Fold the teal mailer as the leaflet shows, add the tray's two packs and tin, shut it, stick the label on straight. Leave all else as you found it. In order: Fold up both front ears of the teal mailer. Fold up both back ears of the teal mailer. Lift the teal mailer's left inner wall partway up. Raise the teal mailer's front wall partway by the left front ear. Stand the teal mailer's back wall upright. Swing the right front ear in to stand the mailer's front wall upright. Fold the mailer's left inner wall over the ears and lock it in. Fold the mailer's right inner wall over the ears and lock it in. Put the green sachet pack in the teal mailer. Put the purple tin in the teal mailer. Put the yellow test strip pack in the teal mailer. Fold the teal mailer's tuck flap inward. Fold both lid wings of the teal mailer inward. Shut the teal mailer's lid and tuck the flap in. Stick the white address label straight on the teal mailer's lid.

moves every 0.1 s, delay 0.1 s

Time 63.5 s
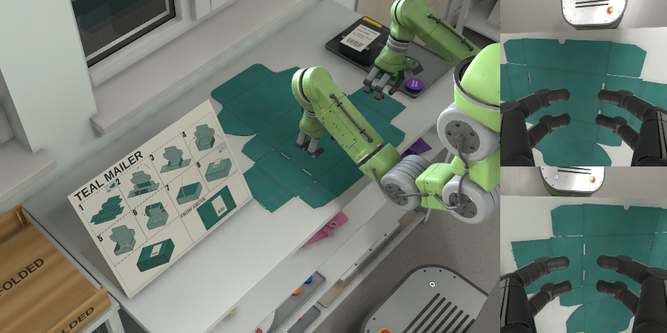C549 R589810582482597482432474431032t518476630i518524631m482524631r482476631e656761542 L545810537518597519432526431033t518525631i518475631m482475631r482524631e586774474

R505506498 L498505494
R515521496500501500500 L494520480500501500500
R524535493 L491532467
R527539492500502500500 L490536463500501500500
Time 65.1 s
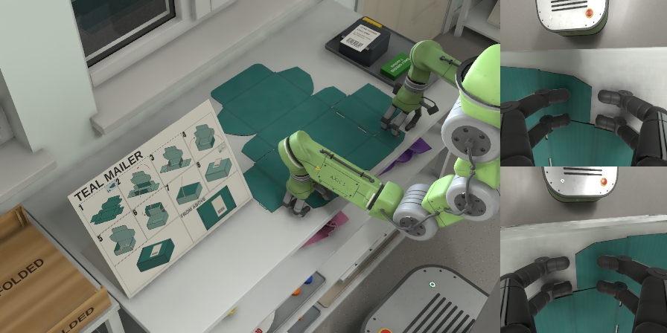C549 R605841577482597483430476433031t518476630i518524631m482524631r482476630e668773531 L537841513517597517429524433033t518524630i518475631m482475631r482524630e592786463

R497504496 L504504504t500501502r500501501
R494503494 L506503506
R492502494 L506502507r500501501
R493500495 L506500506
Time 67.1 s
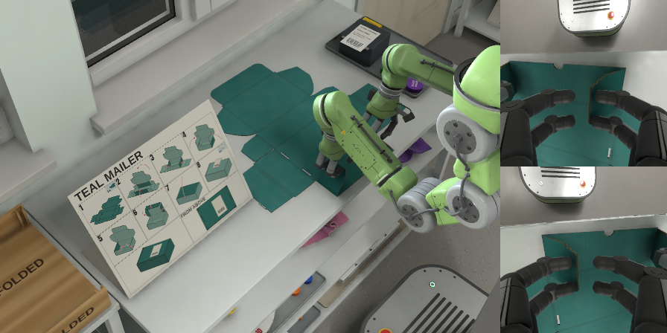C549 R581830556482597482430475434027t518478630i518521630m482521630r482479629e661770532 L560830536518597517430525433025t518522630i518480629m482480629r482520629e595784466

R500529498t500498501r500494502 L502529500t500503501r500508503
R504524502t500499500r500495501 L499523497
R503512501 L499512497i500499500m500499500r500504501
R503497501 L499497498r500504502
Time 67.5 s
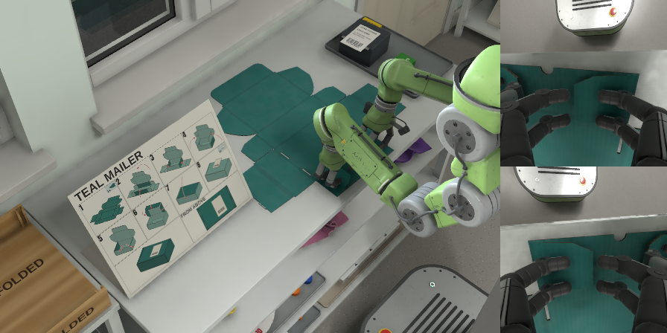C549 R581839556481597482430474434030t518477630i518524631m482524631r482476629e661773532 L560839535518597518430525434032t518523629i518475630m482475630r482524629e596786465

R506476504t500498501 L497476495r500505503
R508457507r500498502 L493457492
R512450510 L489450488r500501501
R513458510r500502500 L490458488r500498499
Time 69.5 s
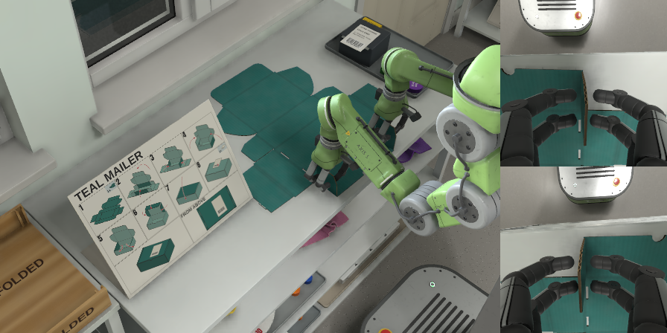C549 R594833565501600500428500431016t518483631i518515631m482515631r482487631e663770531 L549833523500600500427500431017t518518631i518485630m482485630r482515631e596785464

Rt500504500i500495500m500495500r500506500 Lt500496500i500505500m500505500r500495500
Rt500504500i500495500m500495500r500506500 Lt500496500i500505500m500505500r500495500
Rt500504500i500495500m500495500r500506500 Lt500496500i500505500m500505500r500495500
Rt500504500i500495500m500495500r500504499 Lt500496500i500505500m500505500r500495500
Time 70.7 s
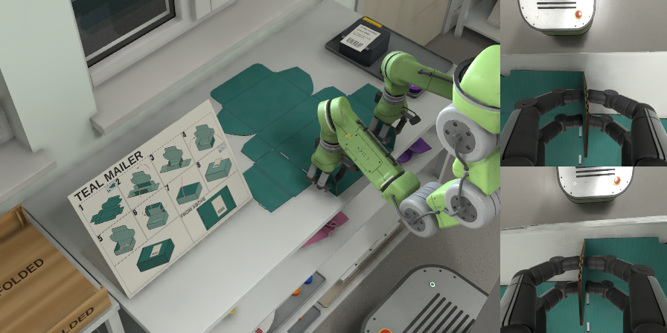C549 R595834567500600500427500431000t518493630i518508630m482508630r482493631e663770531 L550834525500600501427500431000t518508630i518493630m482494630r482508631e597785464

R515499509r500509495 L517499506499498500500
R518500497500498500500e506499497 L519499494500498500500e509504489
R520499486 L522500482
R520499480501498500500t500503499i500494497m500494497r500507497 L521500477500499500500t500497498i500507496m500506496r500493496
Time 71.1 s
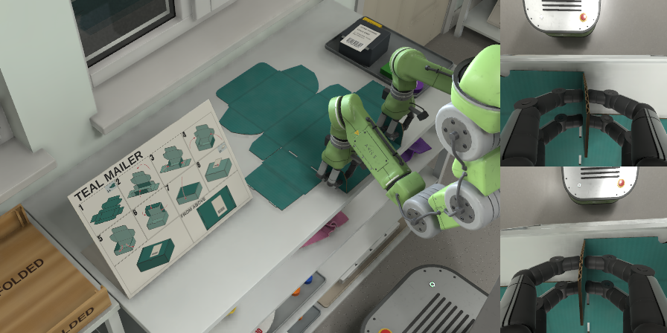C549 R602834567500600499429500430000t518493630i518508630m482508630r482493631e669770529 L558834524500600500429500429000t518508630i518493631m482493630r482508631e600786460

R512499486t500501499i500498499m500498499r500502499 L514499484500499500500t500499499i500503499m500502499r500497499
R504499495t500499500i500501500m500501500r500499500 Lt500501500i500499500m500499500r500501500
Rt500499500m500501500 Lt500501500
Rt500498500i500502500m500502500r500498500 Lt500502500i500498500m500498500r500502500
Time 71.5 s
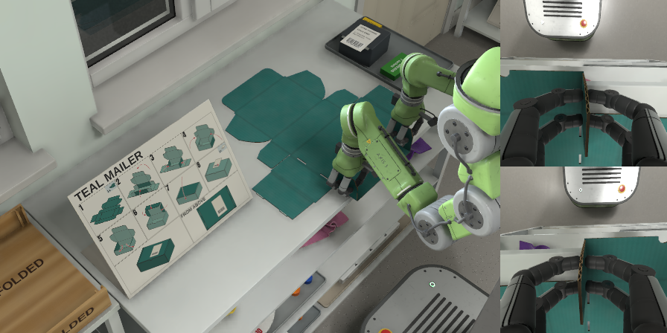C549 R605834563500600500430500429001t518491630i518509631m482509631r482492632e672769527 L562834520500600500430500429001t518510631i518492631m482492631r482509631e603786456

Rt500497499i500502499m500502499r500498499 L500500500t500503500i500498500m500498500r500502500
Rt500494500i500506500m500505500r500493500 Lt500506500i500493500m500493500r500506500
Rt500494500i500506500m500506500r500493499 Li500493500m500493500
Lm500494500
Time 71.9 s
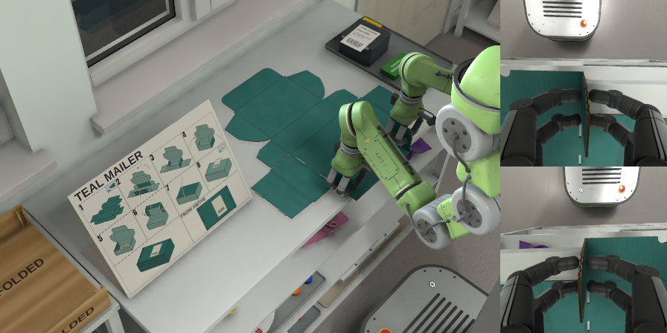C549 R605834564500600500430500429012t518486630i518514630m482514631r482486631e672769527 L562834520500600500430500429012t518515631i518487631m482487631r482514631e603786456

Li500497500
Rr500499500
Rt500500501
Rt500498501i500503500m500502500r500498500 Lt500502500i500498500m500498500r500502500
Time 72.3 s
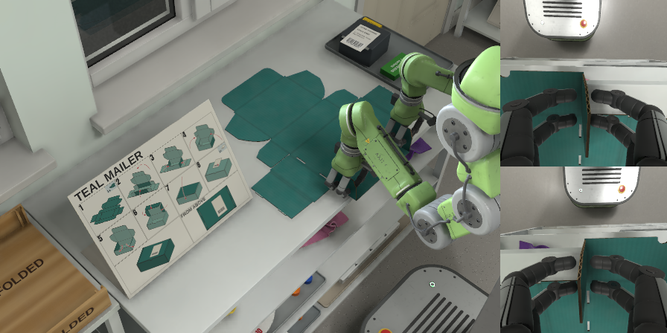C549 R605834564500600500430500429016t518484630i518516630m482516631r482484630e672769527 L562834520500600500430500429016t518516631i518484631m482484631r482516631e603786456

Rt500492500i500508500m500508500r500492500 Lt500507501i500493500m500493500r500508500
Rt500492500i500508500m500508500r500492500 Lt500508501i500492500m500492500r500508500
Lt500506500
hold
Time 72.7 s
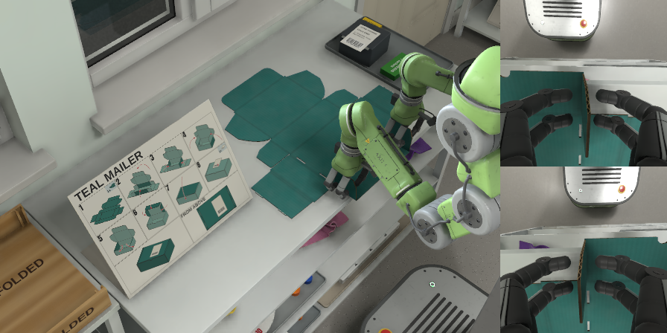C549 R605834563500600500430500429031t518476631i518523630m482523631r482477630e672769527 L562834520500600500430500429031t518524631i518477631m482477631r482523631e603786456

hold
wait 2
R500497500 L500497499
R500488500 L500487499
R500477500 L499477500
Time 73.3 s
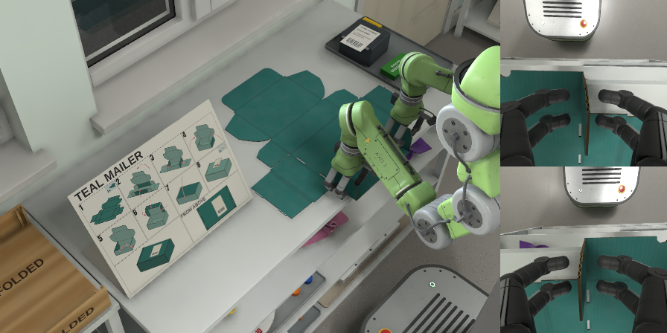C549 R604832564500600500430500429032t518475631i518524630m482524631r482476631e672768527 L561832520500600500430500429033t518525631i518476631m482475631r482524631e603785457

R497469507498500502500 L493469504502500498500
R490467516495500505500 L485467510505500495500
R482479528491500508500 L471479518508500492500
R475494539489500510500 L460494524510500489500
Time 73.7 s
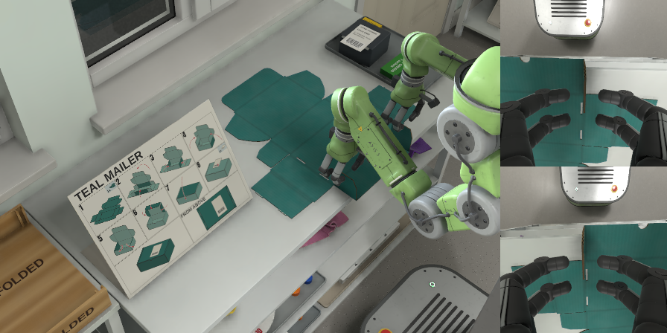C549 R600820570493599493430490429032t518475631i518524630m482524631r482476631e667765531 L555820524507600507430510429033t518525631i518476631m482475631r482524631e597780463

R472504545490500509500 L455503526510500490500
R473508546493500508500 L454508525508500493500
R476512544 L456513523505500497500
R478516542 L457516521
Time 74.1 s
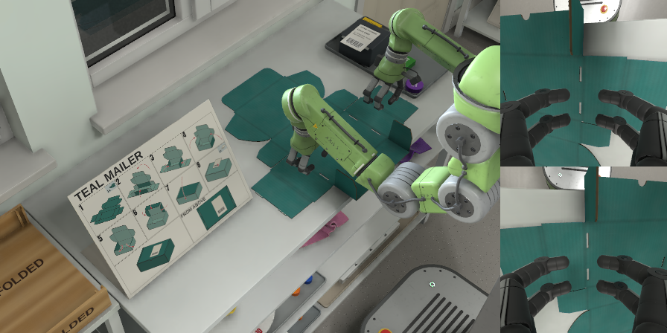C549 R588824590483597481432474431032t518475631i518524630m482524631r482476631e653765546 L535824536519596518432526431033t518525631i518476631m482475631r482524631e581779475

R479518541501500501500 L458518520
R479518542 L458518520
R478518543 L457519521
R479518540 L460518520
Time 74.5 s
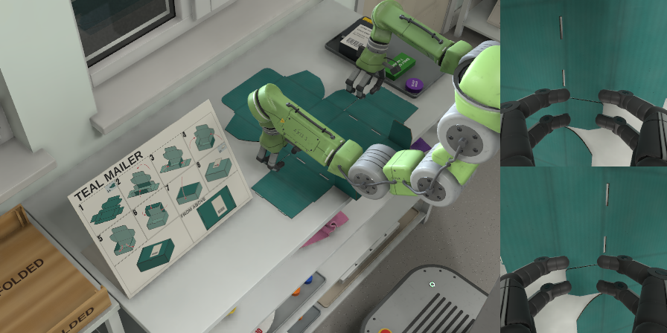C549 R579831608482596480433473431032t518475631i518524630m482524631r482476631e640762563 L516832545520596518432527431033t518525631i518476631m482475631r482524631e565774486

R487511524 L475510511
R497503507 L492503503
hold
L504498498
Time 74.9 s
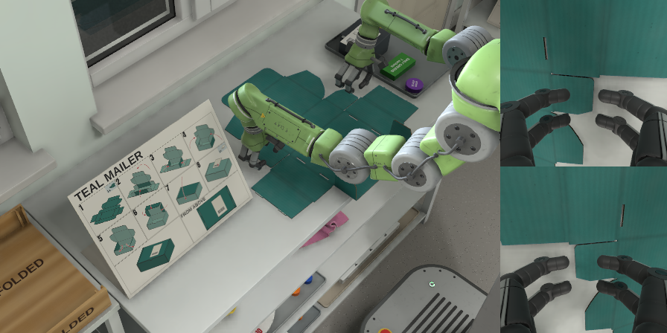C549 R575834615482597481433474431032t518475631i518524630m482524631r482476631e636761568 L509835548519597518432526431033t518525631i518476631m482475631r482524631e560771489

hold
hold
R499502501 L499501501
L499501501
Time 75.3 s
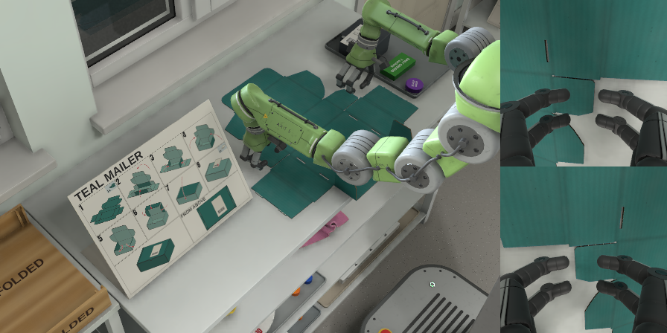C549 R575835615482597482433474431032t518475631i518524630m482524631r482476631e636761569 L510835549518597519432526431033t518525631i518476631m482475631r482524631e560771490

hold
hold
hold
hold
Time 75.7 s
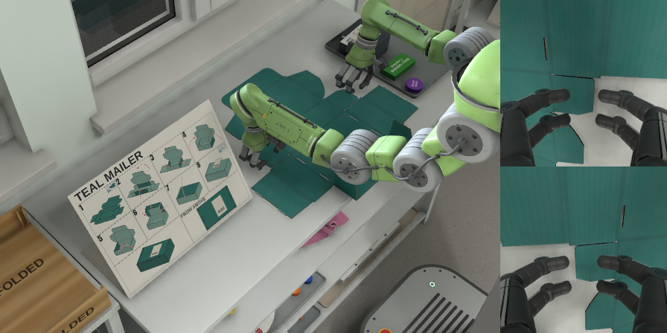C549 R575835615482597482433474431032t518475631i518524630m482524631r482476631e636761569 L509835549518597519432526431033t518525631i518476631m482475631r482524631e560771490

R499506498 L501506500
R498512497 L502512500
R498514497 L503514500
R499512497 L503513500
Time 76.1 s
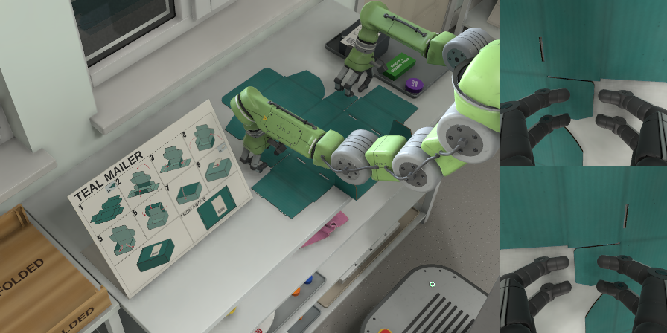C549 R574839614482597481433474431032t518475631i518524630m482524631r482476631e635762569 L510839549518597518432526431033t518525631i518476631m482475631r482524631e560771490

R499507495 L504507501
R497502494 L505502503r500501500
R496501494 L506502504
R496501494 L506501504r500501500
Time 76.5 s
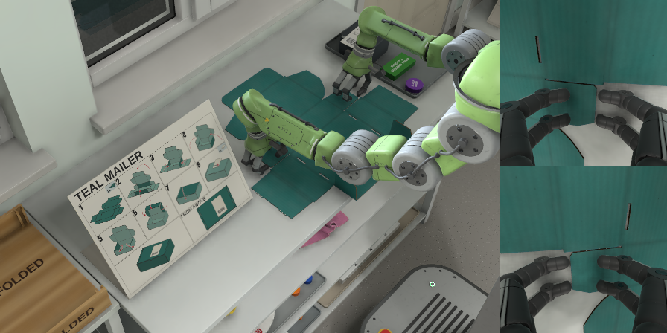C549 R573841613482597482433475431032t518475630i518524630m482524631r482476630e635762568 L511841550517597518432525431034t518525630i518476631m482475631r482524631e560772491

R497497496 L505498503
R498493497 L504494502t500498500
R498489497 L504489502
R498485495t500503499r500503499 L505485503t500496499r500497499
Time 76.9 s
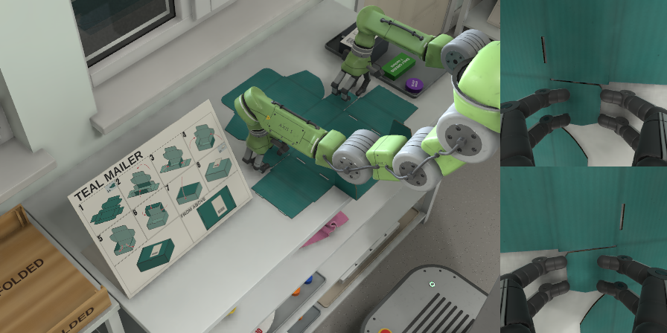C549 R572838612482597482432475431035t518473631i518524630m482524631r482473631e635762567 L512838551518597518432525431036t518527632i518476631m482475631r482527632e561772490

R496482493t500504499 L508482504r500496499
R493480491t500505499r500505499 L510480507t500494498r500495498
R489479486t500506499 L513479512
R484479482t500505499i500499500m500499500r500504499 L517479517t500496498i500501499m500501499r500496498
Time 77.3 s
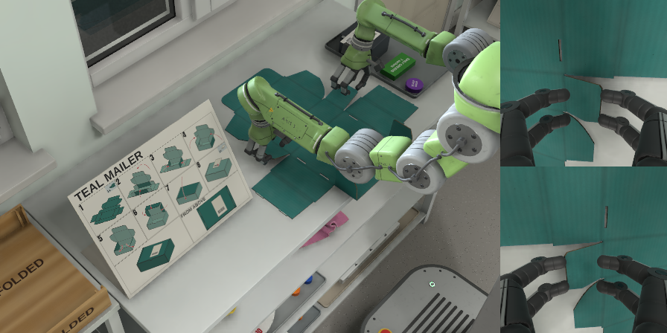C549 R570829610482597483432475431036t518472631i518524630m482524631r482473631e634759565 L514830553517597518432525431035t518527630i518476631m482475631r482527630e562770491

R480483478t500505498i500496498m500495498r500506498 L522483521t500496499i500505498m500505498r500495499
R478489476t500504499i500494498m500494498r500505498 L524489523t500497500i500506498m500506498r500495499
R477496475t500503500i500494498m500495498r500505499 L524496524t500497501i500506498m500506498r500495500
R477501475t500502501 L525501524t500498501r500496500
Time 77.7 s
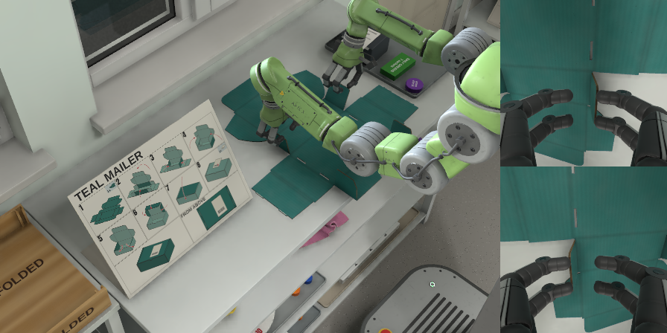C549 R561823601482597482432475431024t518479628i518519629m482519629r482480628e631757562 L523823562517597518432525431023t518520628i518481629m482481629r482520627e566769495

R479508476i500500501m500501500r500501501 L523508522t500501502i500499500m500500499r500499502
R482515479t500498502i500503501m500502501r500498502 L520516519m500498501r500501502
R487523484t500497502m500503501r500497502 L516523513t500503501i500497501m500496501r500503502
R492528489t500497502i500505502m500504502r500495503 L511527508t500504501i500494502m500494502r500507502
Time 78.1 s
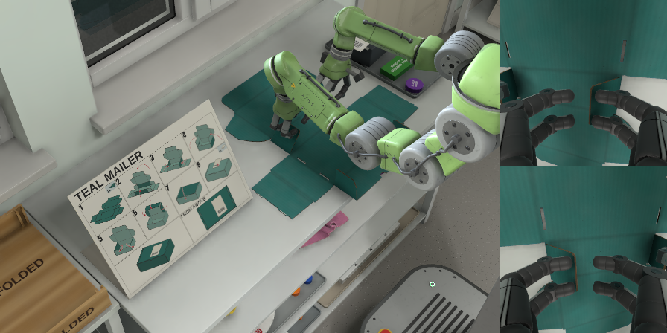C549 R553830592482597482432475431025t518478630i518520629m482520629r482480629e626758559 L531830571518597518432525431025t518521630i518480629m482480629r482520629e569770499

R498528496t500497501i500504501m500504501r500494502 L504528502t500503501i500495502r500507502
R503526501m500503501 L499526497r500507502
R504515502t500498501r500496501 L498515497
R503502501t500498500i500502500m500502500r500496501 L500501497r500503502
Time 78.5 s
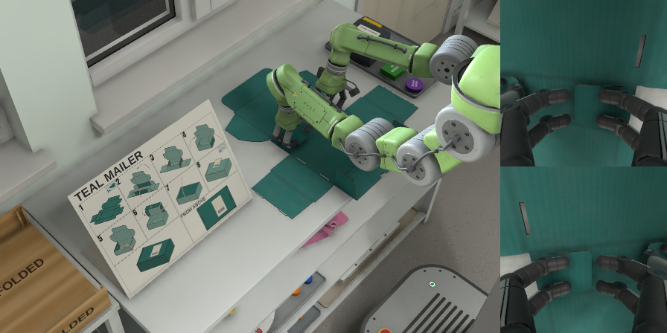C549 R552839592482597482433474431030t518477629i518524630m482524630r482477629e625761560 L532839571518597519432526431031t518523629i518476631m482476630r482524629e569771499

R505482503t500490501i500507500m500507500r500489502 L498482495
R508462506t500494501i500502500m500502500r500493502e508495500 L493461492t500501501
R512451506501500499500t500494501i500506501m500506501r500490501 L490451486e495493494
R517455500503500497500t500494506i500510508m500510508r500491507 L490455476r500498499
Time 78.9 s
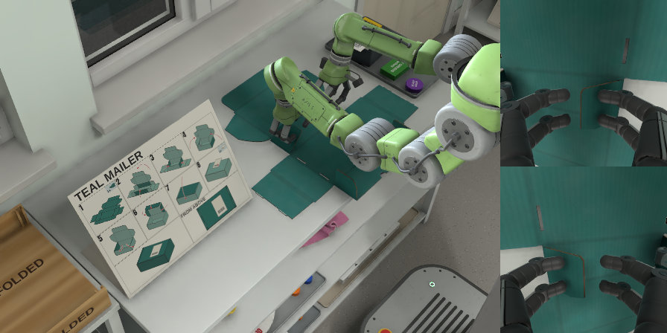C549 R555826594482597483432475431043t518469631i518528631m482528631r482467632e629759559 L529826568518597519432526431033t518525631i518476631m482476630r482528632e568769497

R521472484507500493500t500490512i500515515m500515515r500489514 L491472462r500497499
R521488467510500489500t500484514i500516513m500516513r500488513 L492488452
R520502459510500488500t500483509i500516507m500516507r500488507 L493499446
R517510458509500491500r500491502 L492503446
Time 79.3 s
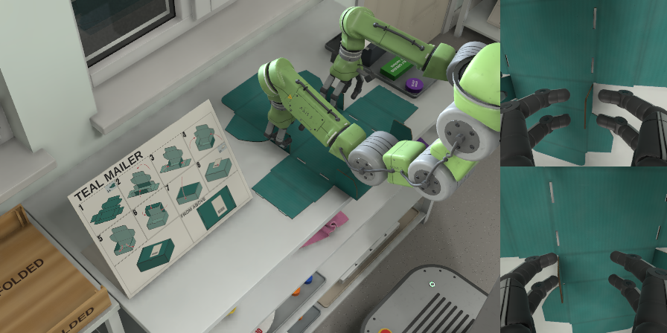C549 R564820583495600495430493429080t519452646i518548646m482548646r482451646e635760548 L525819549518597519432526431033t518525631i518476631m482476630r482525631e571773486

R513518461505500495500i500506501 L491508447
R509524467502500498500 L490511449
R506527479500500499500t500499500 L489513450
R504527489 L488516452
